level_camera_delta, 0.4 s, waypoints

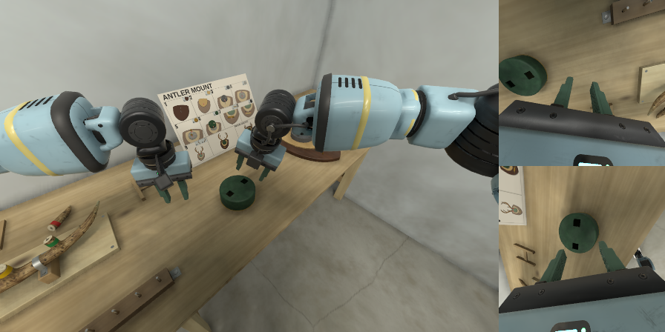R 4 352 370, -23 95 23, 90 30 -33, 62. L -187 363 289, 0 100 0, -97 1 -24, 34. Base. Head 0 42. Camera 1366, 0 67 74, 100 0 0

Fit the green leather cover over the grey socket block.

R485507515533435497500 L500500500 B500500500
